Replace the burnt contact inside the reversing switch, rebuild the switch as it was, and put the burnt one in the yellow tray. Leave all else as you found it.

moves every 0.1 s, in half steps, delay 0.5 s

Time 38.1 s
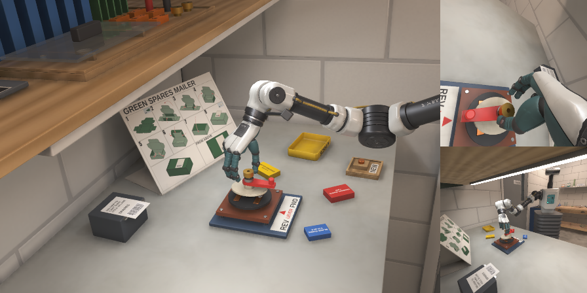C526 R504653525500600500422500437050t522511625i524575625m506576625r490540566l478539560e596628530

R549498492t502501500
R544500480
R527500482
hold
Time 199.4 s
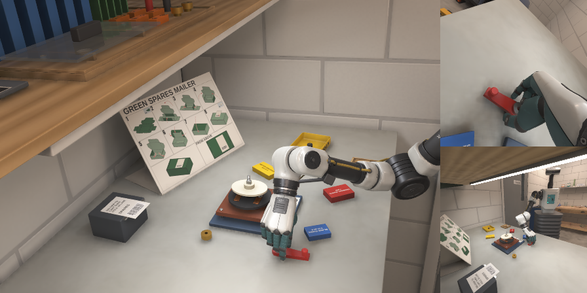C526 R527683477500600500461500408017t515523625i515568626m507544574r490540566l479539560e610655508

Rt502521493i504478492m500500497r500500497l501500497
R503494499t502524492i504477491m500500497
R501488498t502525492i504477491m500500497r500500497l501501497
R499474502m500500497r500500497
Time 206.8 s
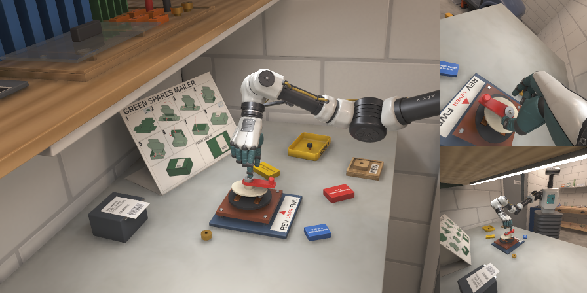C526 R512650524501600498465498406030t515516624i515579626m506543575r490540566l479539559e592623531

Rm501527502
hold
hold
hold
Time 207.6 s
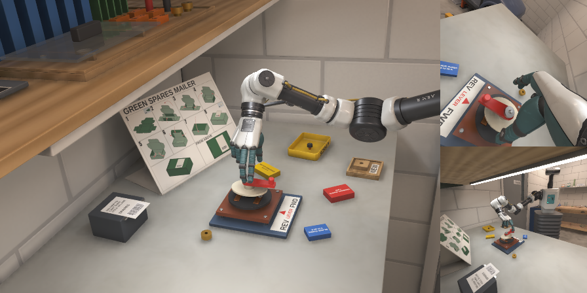C526 R512650524501600498465498406096t515488623i523606624m506606625r490540566l479539559e592623531

R454496463500534500500t500516501i500486501m500488500
R436508449500548500500t500511500i500489500m500488500
R418524437502560501500t500512500i500489500m500488500
R408536430502566501500t500507500i500489500m500488500
R408548430502566501500t500506500i500489500m500489500
R414558435502562501500t500503500i500496500m500495500
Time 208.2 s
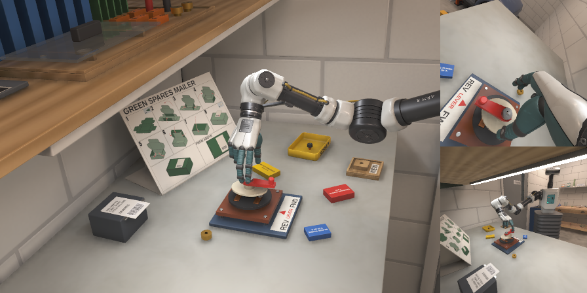C526 R507649520500600498453499412076t515503625i523594626m506595625r490540566l479539559e590624528

R433566447504552502500t500503500i500496500m500496500
R452568462504538502500t500499500i500499500m500499500
R473564477502522501500t500505499i500495499m500496499r500500499l500500499
R488552489502512501500t500500499i500499500m501500500r499500500l500499500
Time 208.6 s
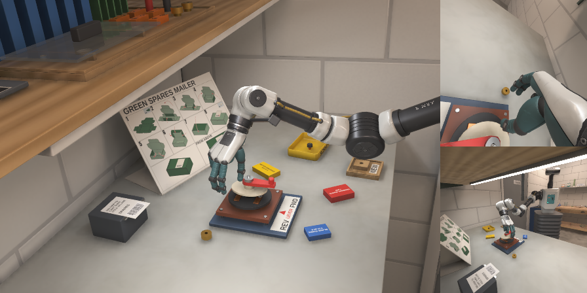C526 R491655509500600498423499436053t515513625i523581626m506582625r490540566l479539559e582629509

R498532495t500509499i500496499m500496499r500500499l500500499
Rt500500501i501502500m500501500r500500501l500500501
hold
Rm500502501
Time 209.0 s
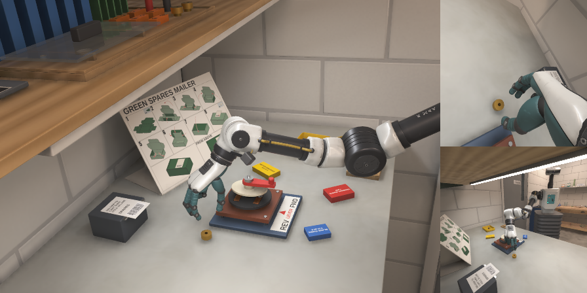C526 R478669499501600499407500464047t515515625i523577626m506577625r490540566l479539559e577628495

R503498499
R503512499
R504528500
R507534499
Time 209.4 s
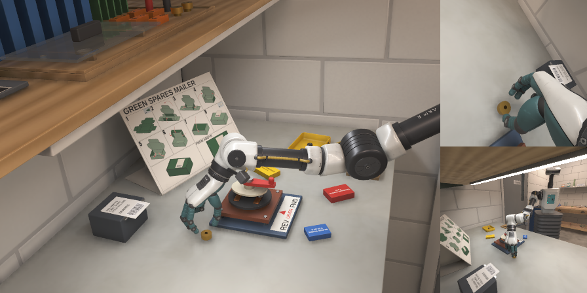C526 R477675498500600500406500467040t515520624i524575625m506575625r490540566l479539559e577628494

R505526498
R504512497
hold
R504496497
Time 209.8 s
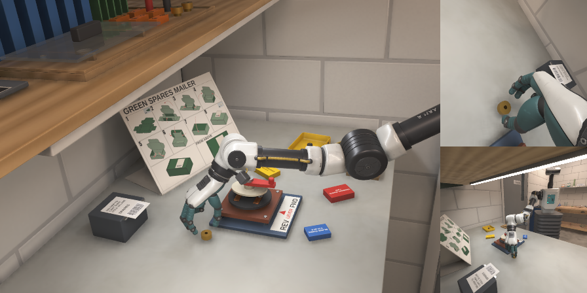C526 R477678498500600500406500467044t515518625i524577625m506576625r490540566l479539560e577628493

hold
Rt500507500i500495501m500495500
Ri500495501
Rt500506500i500495500m500495500
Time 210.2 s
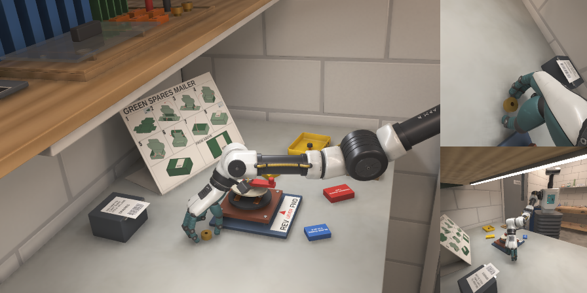C526 R477683498500600500406500467044t515518625i524577625m506576626r490540566l479539560e577628493

Rt500506500i500493500m500495500
Rt500505500i500493500m500495500
Rt500506500i500493500m500494500
Rt500501499i499497499m500494499
Rt500503499i499496499m500499499
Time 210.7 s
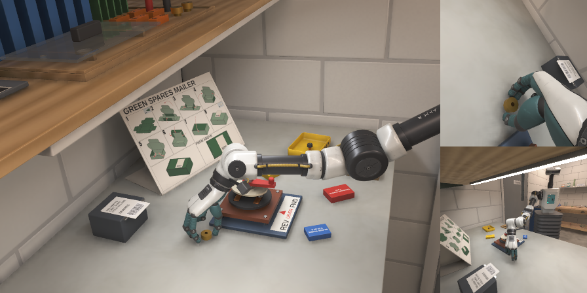C526 R477683498500600500406500467032t515524625i524572626m506571626r490540566l479539560e577628493

Rt501511497i499494498m500498498r500500499l500500499
Rt501517496i499492498m500496498r500500497l501500497
R503494499
R503488499m500495499r500500497l501501497
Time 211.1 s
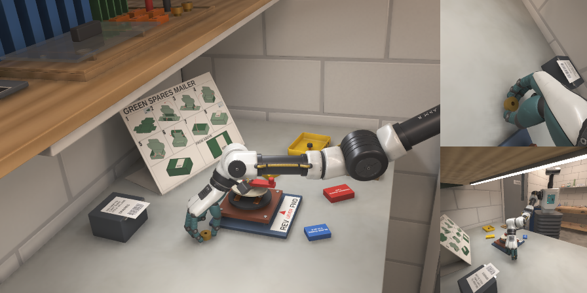C526 R477683498500600500406500467024t515527625i524566626m506566626r490540566l479539560e577628493

R504478500t502513497i499491498r500500497l501500497
R510464503501496503500t502513496r500500497l501500498
R518450509499488502500r500500497l500500498
R532432525500472500500
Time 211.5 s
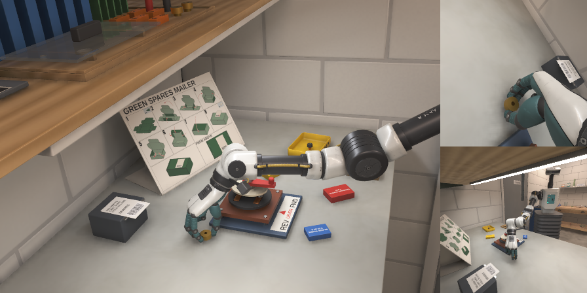C526 R477683498500600500406500467022t514529625i524566626m506566625r490540564l479539558e577628493

R547420540500456500500t502514496m500494498r500501497l500500498
R563416553500442500500t502516495i498490497m500493497l500501498
R574416558498434499500t502518495i498489497
R576418562498430499500m499492497r499501498l500501499
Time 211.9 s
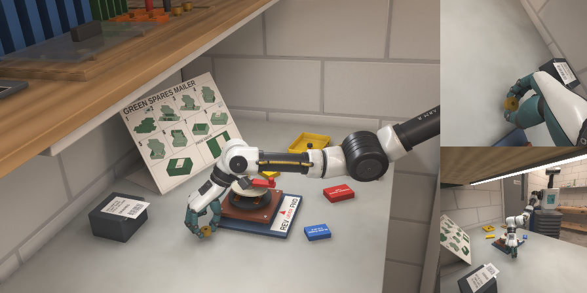C526 R478677499499600500407499464022t515529624i525566626m506566625r490540560l479539555e579630495

R574424561500430500500l500501499
R567440553501436498500t503518495r500501499
R559456546499444497500
R549472536498454499500m500493498r500502499
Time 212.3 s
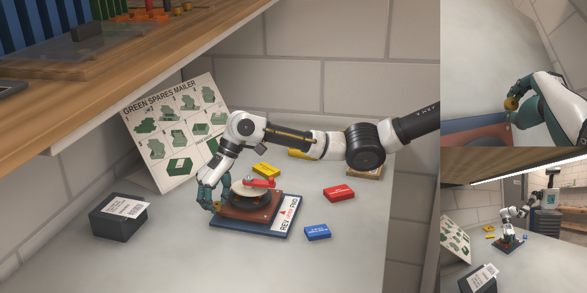C526 R491660511499600500431500428021t515529624i524565626m506565625r490541558l479540552e582628510

R541484530498466499500
R528502519499478497500
R518512509500488500500
R509512500500494500500
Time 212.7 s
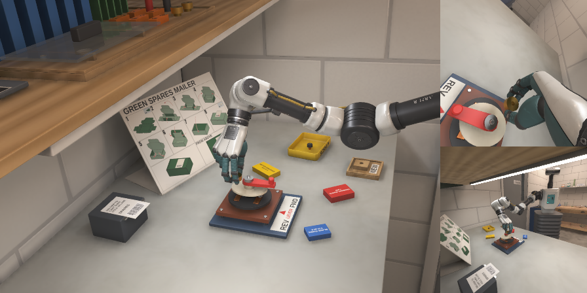C526 R504649522499600500467500406021t515529625i524565626m506565625r490542556l478541551e582620521

hold
hold
hold
R504496500
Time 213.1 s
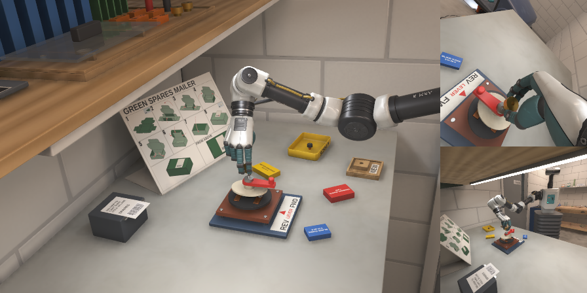C526 R508651526500600500481500402021t516529625i524566626m506565625r490543556l478541551e582617523

R505498503
R505500503498500499500
R504502500t501518494i498488496
R504502497500500500500
R505504496
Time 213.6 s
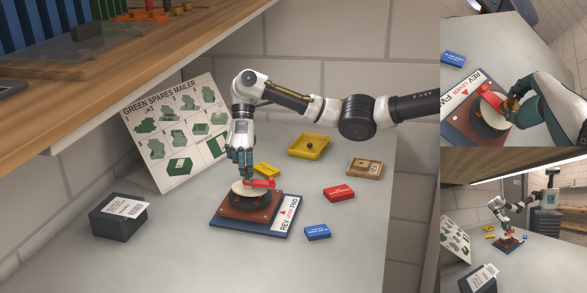C526 R508651526500600500481500402021t516529625i524566626m506565625r490543556l478541551e582617523

R505502496
R503500499500506500500
R504496500500530500500
R504496500502558501500
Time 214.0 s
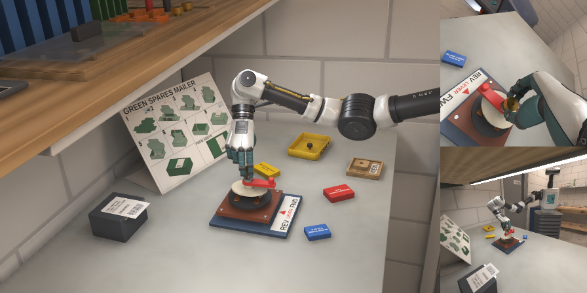C526 R508652527501600499481499402021t515529624i524565626m506565625r490543556l478541551e582617523

R507498499500574500500
R507498499500584500500
R505498498500590500500
R504496497500594500500t505517495m500492496
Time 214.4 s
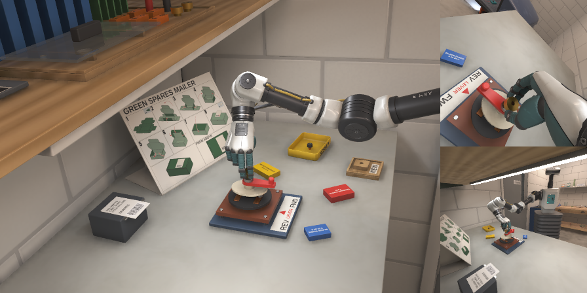C526 R508653526501600499478499403021t514529624i525565626m506565625r490543556l478541551e585619525

R504496497500594500500
R505498496500596500500
R505498496500602500500
R505496496500610500500
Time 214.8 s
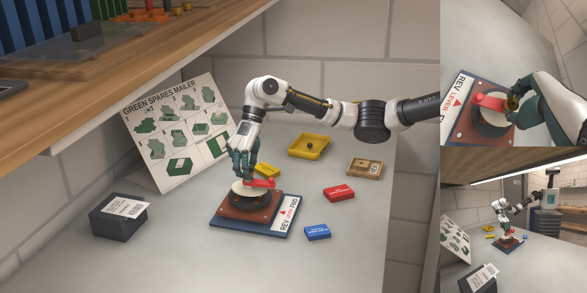C526 R509653526500600500431500428020t513530624i525566626m506566626r490543556l478541551e601628537

R502496496502614501500
R502496496502616501500
R502496496503616499500
R502498496501616498500
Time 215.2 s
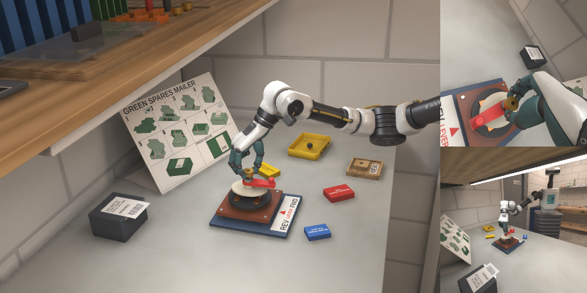C526 R509653526500600499400500497021t515530624i525566626m506565625r490543556l478541551e607636534

R502498496501616498500
R502494496503600499500
R502490496503562499500m500494498
R502486496
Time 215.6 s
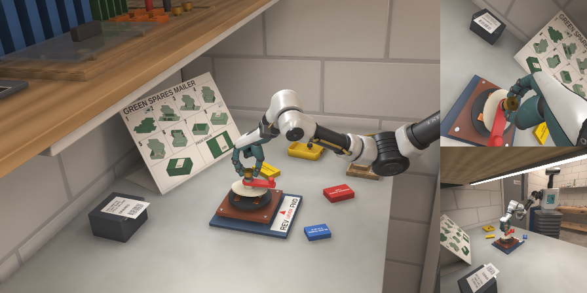C526 R509653526499600499421500562021t515529624i525566626m506565624r490543556l478541551e597645510

hold
hold
Rt503516496i498489497m500494498
Rt501507498i499495499m500497499
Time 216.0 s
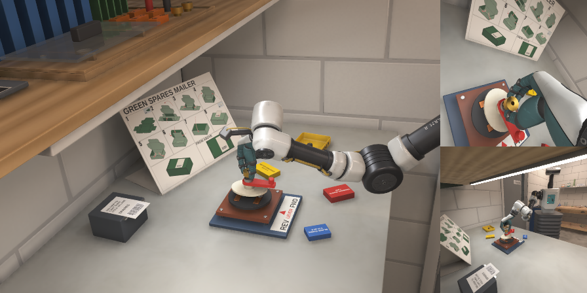C526 R509653525499600500486500599021t515529624i525565626m506565625r490543556l478541551e586639495

R503488499t500499500i500501500m500501500
Rt500497500i500502500m500502500
Rt500496500i500504500m500504500
Rt501490500i500510500m500510500r500499502l500499502
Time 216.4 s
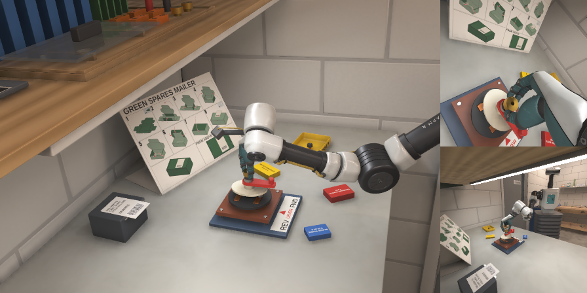C526 R509653525499600500487500599021t515529624i525566626m506565625r490543556l478541551e585639494

Rt501492500i499508500m500508500r500498506l500499503
Ri499504499r500499504
Rr500497504l501499505
Rr500498504
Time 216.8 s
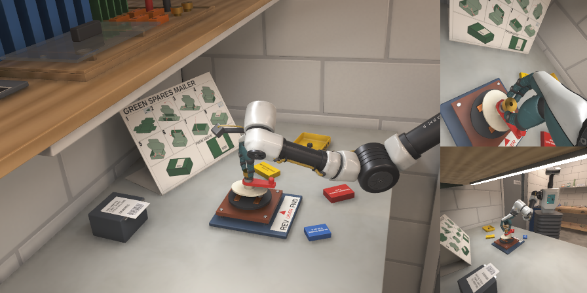C526 R509651525499600500487500599029t514525624i525569626m506569625r490543556l478541551e585638495

Rl501499504
Rr500500502l500500502
Rr500500502
R489496503500480500500r500501501l500500501
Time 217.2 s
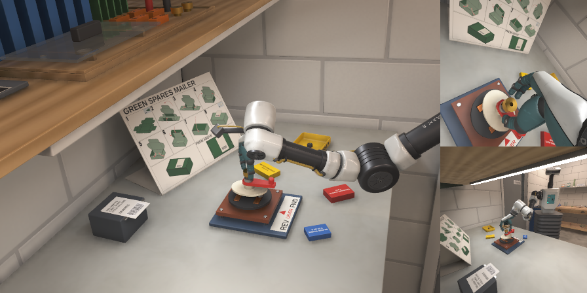C526 R509652526499600500487500599042t515518624i524575625m506575625r490541561l478540555e585638495

R472498510501450498500r500501501
R466498518501430498500
R466498523500426500500
R477496527499444502500
R492496532500468500500
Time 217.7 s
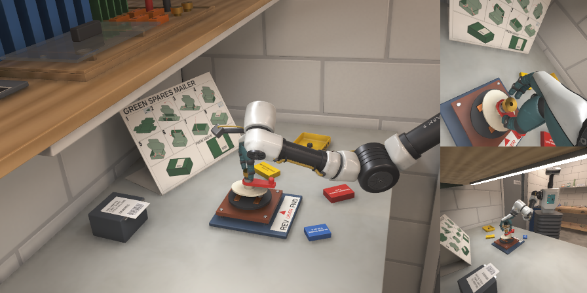C526 R508652526499600500482500598042t515518624i524575625m506576625r490540565l479539559e585639495

R509496530502484501500t495506499
R525496526502488501500t491508499
R536498517500488500500
R542498506501488498500
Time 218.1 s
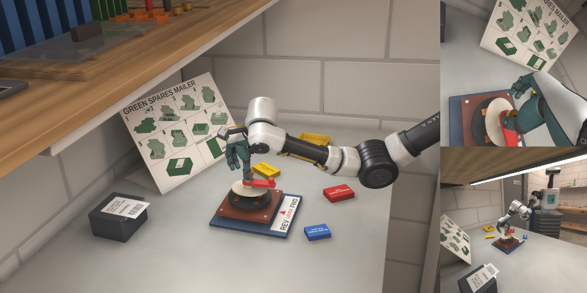C526 R501652529500600500443500582047t517514625i524575625m506576625r490540566l479539560e588639504

R537502485501488498500t484492501
R524500467500488500500t489488501
R505500460500490500500t494489501
R490498463500490500500t503496501
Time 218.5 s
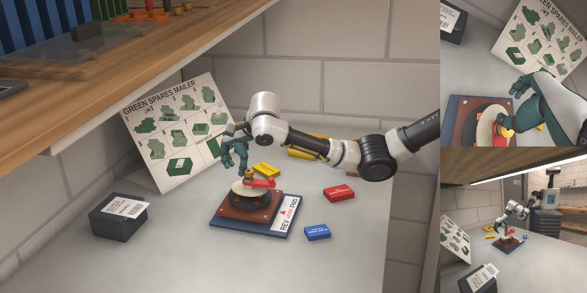C526 R501652534499600500433499574035t527525623i524575625m506576625r490540566l479539560e592640511

R477496475500490500500t507499501
R471496487500490500500t508502500
R470496502500490500500t507505500
R472496515500490500500t505508499
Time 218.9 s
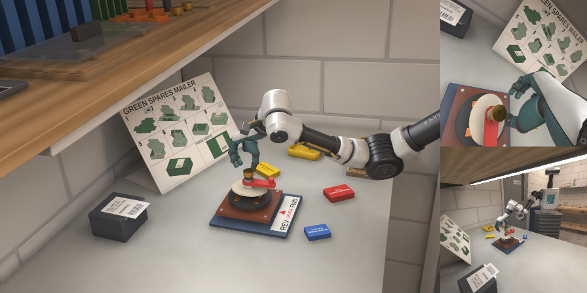C526 R507652530500600500427500568041t508519624i524575625m506576625r490540566l479539560e596643512

R483496525500490500500t502509499
R495496531502490501500t499510499
R511496531502490501500t496508499
R527496527502488501500t492505500
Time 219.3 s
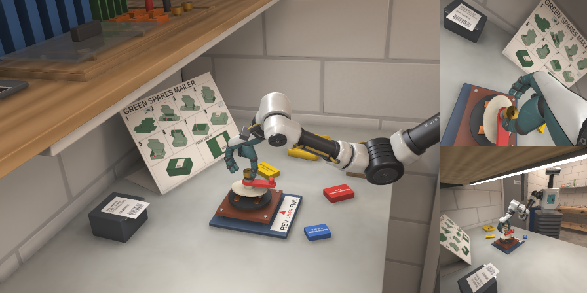C526 R503652526500600500423500563048t514512625i524575625m506576625r490540566l479539560e592642508

R536498514500488500500t490500500
R539500498500488500500t489493501
R532500481500488500500t492489502
R521500468500490500500t496486502
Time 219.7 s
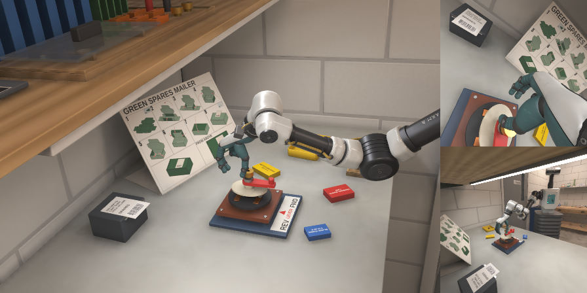C526 R499652531500600500418500557037t524523623i524575625m506576625r490540566l479539560e592639512

R506498463500490500500t500487502
R491498461500490500500t503491501
R478496473500490500500t505495501
R472498485500490500500t505499500
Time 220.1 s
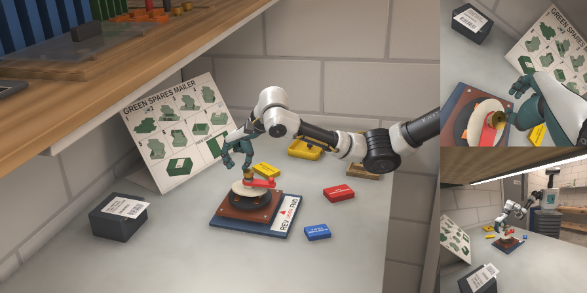C526 R505652533500600500413500550033t511527623i524575625m506576625r490540566l479539560e598641519

R470496501500490500500t505503500
R475496514500490500500t503506500
R485496524500488500500t501510500
R497496532500488500500t498512499
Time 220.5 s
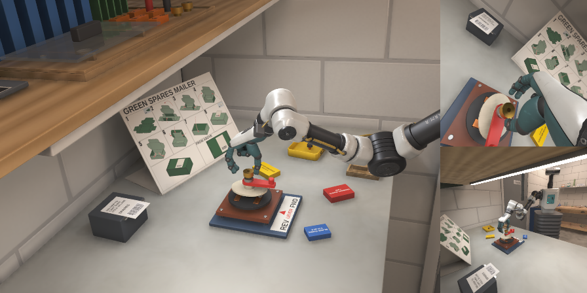C526 R504653525500600500410500543049t510511625i524575625m506576625r490540566l479539560e597642515

R512496533502490501500t493512499
R526496529502490501500t489509499
R536498517502488501500t485502500
R540502500501488498500t485493501
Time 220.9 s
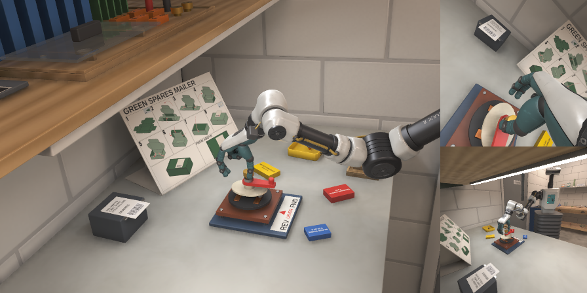C526 R499653526500600500407500537052t520508625i524575625m506576625r490540566l479539560e593639514

R535502480501488498500t489488502
R525500465500488500500t495486502
R507498461500488500500t500489501
R490496463500488500500t503493500
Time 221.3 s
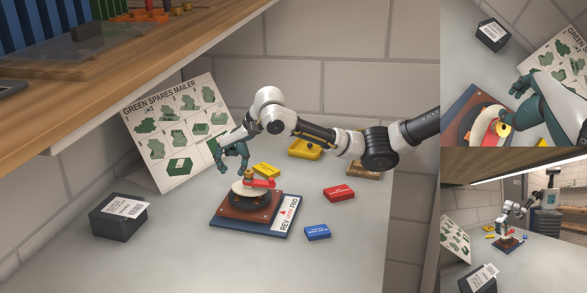C526 R501652531499600500405499530028t519532622i524575625m506576625r490540566l479539560e597638522

R478496473500490500500t505497500
R472496485500490500500t507501501
R470496501500490500500t507506501
R471496512500490500500t505510500
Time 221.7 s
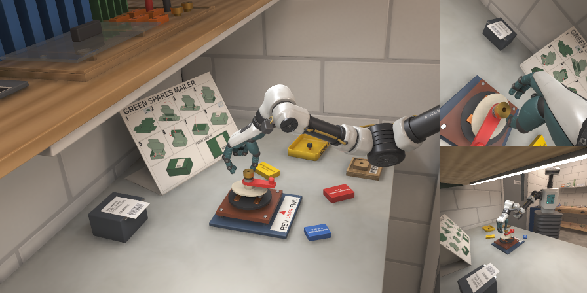C526 R506653527500600500402500522043t507517624i524575625m506576625r490540566l479539560e601640524

R471498512499490502500t502514500
R470498502501490503500t497516499
R491498486502488501500t494512499
R523494464502488501500t496504499
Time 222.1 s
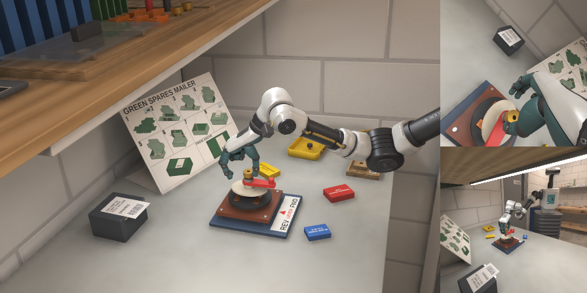C526 R501653523500600500401500514054t515506625i524575625m506576625r490540566l479539560e596640518

R552494468t498498500
R563494487t500496500
R558498519t500497501
R542502540
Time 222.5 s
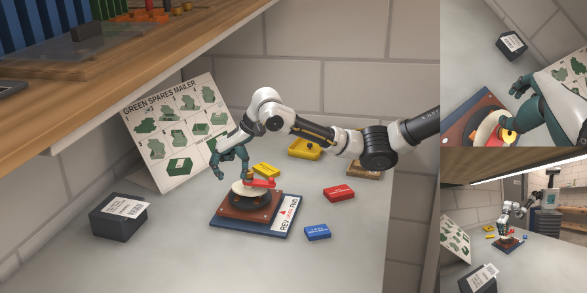C526 R495653523500600500400500508040t517520624i524575625m506576625r490540566l479539560e592637516

R525502538t500499500
R511498519498498499500
hold
hold
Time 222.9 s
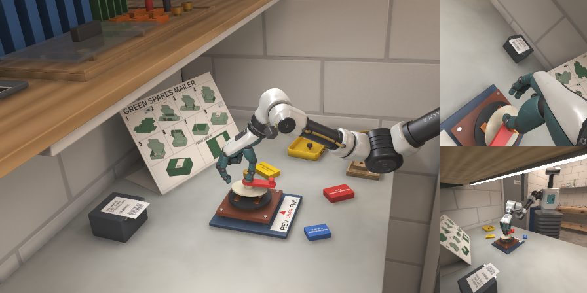C526 R505653520499600501400499504041t515520624i524575625m506576625r490540566l479539560e602641524

hold
hold
hold
R500496500
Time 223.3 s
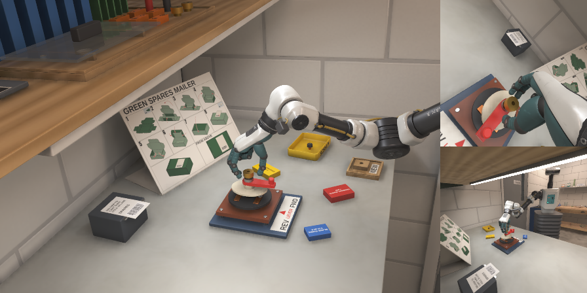C526 R509653526500600500400500503042t515518624i524575625m506576625r490540566l479539560e606638532

R500496500
hold
hold
R492494489
